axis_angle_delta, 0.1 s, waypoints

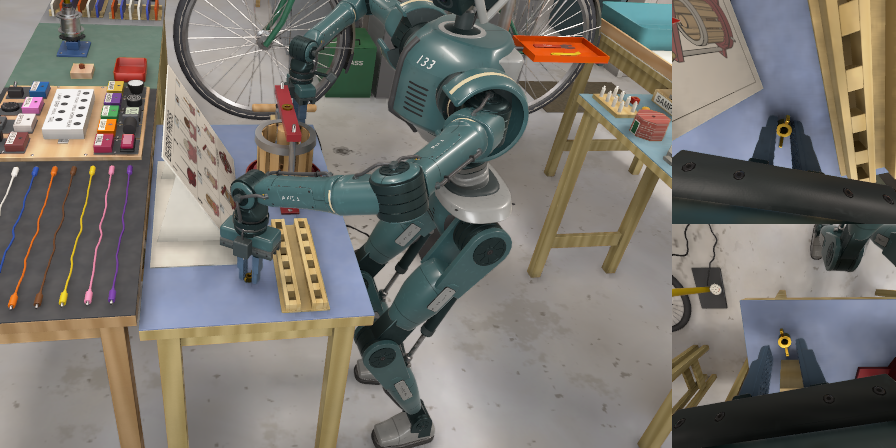R 302 -356 44, 0 0 -100, -20 98 0, 30. L 497 259 13, 0 0 -100, -85 52 0, 17. Base. Camera 598 1235 872, -22 -78 -59, -98 20 9

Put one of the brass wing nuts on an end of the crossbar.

right position: 0.0 0.0 0.1; rotation: -0.11 0.12 0.99 0.6
left position: -1.9 -4.1 6.6; rotation: -0.01 0.00 1.00 7.2; gripper: 0.0
base: 0.0 0.0 0.0
